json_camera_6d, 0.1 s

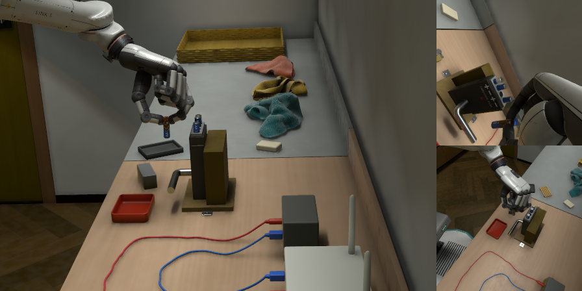R -114 -48 1655, 15 98 -14, 99 -14 7, 0, tips 23 50 155, 26 78 157, 9 64 89, -14 61 80, -31 60 72. Camera 734, -5 -94 -35
{"arm": {"position": [-0.114, -0.048, 1.655], "rotation": [-0.050, 0.151, 0.987, 0.988, -0.138, 0.071], "gripper": 0.000, "thumb": [0.023, 0.050, 0.155], "index": [0.026, 0.078, 0.157], "middle": [0.009, 0.064, 0.089], "ring": [-0.014, 0.061, 0.080], "little": [-0.031, 0.060, 0.072]}}

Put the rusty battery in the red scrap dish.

{"arm": {"position": [-0.147, -0.007, 1.656], "rotation": [-0.152, 0.159, 0.975, 0.968, -0.173, 0.179], "gripper": 0.000, "thumb": [0.026, 0.065, 0.148], "index": [0.029, 0.064, 0.149], "middle": [0.009, 0.064, 0.089], "ring": [-0.014, 0.061, 0.079], "little": [-0.031, 0.060, 0.072]}}
